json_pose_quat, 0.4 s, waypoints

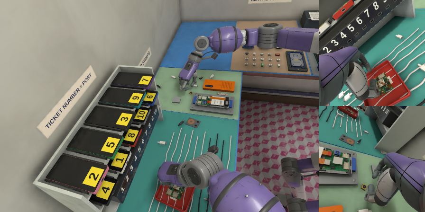R 648 -249 33, 2 3 -100, 54 84 4, 9, tips 18 30 106, 18 64 108, 6 43 74, -10 40 65. L 619 243 62, 0 0 -100, -98 22 0, 12, tips 18 -28 107, 18 -66 108, 6 -44 74, -10 -40 66. Base. Camera 500 504 719, 28 -64 -71, -96 -25 -15
{"right": {"position": [0.648, -0.249, 0.033], "rotation": [0.005, 0.284, 0.959, 0.019], "gripper": 0.009, "thumb": [0.018, 0.030, 0.106], "index": [0.018, 0.064, 0.108], "middle": [0.006, 0.043, 0.074], "ring": [-0.010, 0.040, 0.065]}, "left": {"position": [0.619, 0.243, 0.062], "rotation": [0.001, -0.624, 0.781, 0.000], "gripper": 0.012, "thumb": [0.018, -0.028, 0.107], "index": [0.018, -0.066, 0.108], "middle": [0.006, -0.044, 0.074], "ring": [-0.010, -0.040, 0.066]}, "base": [0.000, 0.000, 0.000]}

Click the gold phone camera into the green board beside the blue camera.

{"right": {"position": [0.643, -0.247, 0.000], "rotation": [0.004, 0.293, 0.956, 0.017], "thumb": [0.018, 0.029, 0.107], "index": [0.017, 0.064, 0.108], "middle": [0.006, 0.044, 0.073]}, "left": {"thumb": [0.018, -0.027, 0.106], "middle": [0.006, -0.044, 0.075]}}
